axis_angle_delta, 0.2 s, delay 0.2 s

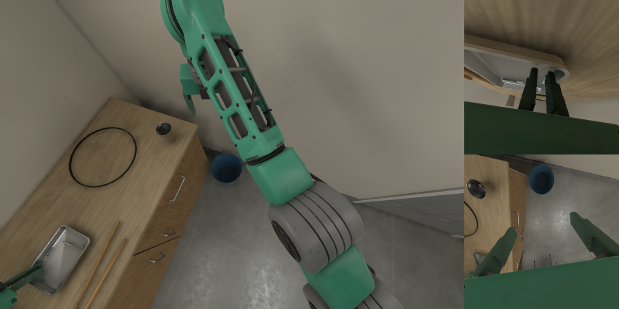R 561 32 1161, 0 0 -100, 0 -100 0, 104. L 124 768 815, 52 -28 -81, 48 88 0, 16. Base. Camera 256 -4 1551, 36 -3 -93, -8 -100 0

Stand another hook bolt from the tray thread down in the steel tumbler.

right position: 0.0 -0.1 0.0; rotation: -0.98 0.03 -0.18 0.1
left position: -0.7 -1.2 -0.2; rotation: -0.74 0.55 0.39 0.2; gripper: 1.6
base: 0.0 0.0 0.0
